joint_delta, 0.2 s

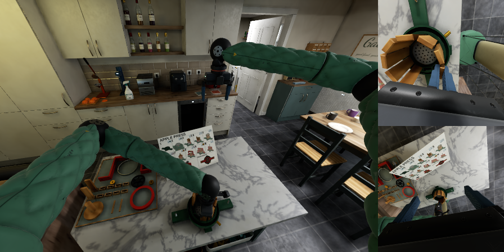R joints 108 46 -93 104 -76 97 -122, 761 -208 571, 0 0 -100, 0 -100 0, 110. L joints 82 13 -114 125 68 -74 16, 426 -116 142, 0 0 -100, -98 20 0, 9. Torso joints 907. Base. Camera 155 -14 824, 82 -8 -56, -10 -99 0

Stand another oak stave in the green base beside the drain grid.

L498501499499496503499491 B500500500
